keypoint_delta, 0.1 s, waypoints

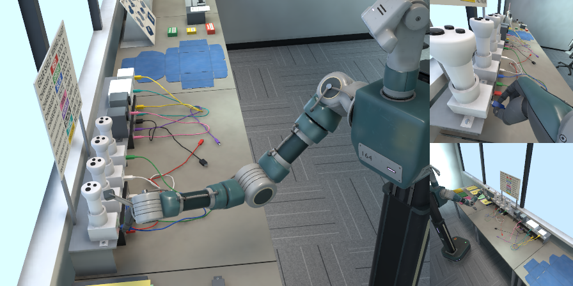R -306 1027 1085, -47 88 5, 10 0 99, 3, tips 18 34 124, 16 59 125, 7 45 63, -10 43 56, -22 42 51. Base. Camera 1168, -3 57 82, 100 5 0

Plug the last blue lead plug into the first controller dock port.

R499497504508505499505504490t501507498i501493498m500500501r500500500l501499501 B500500500
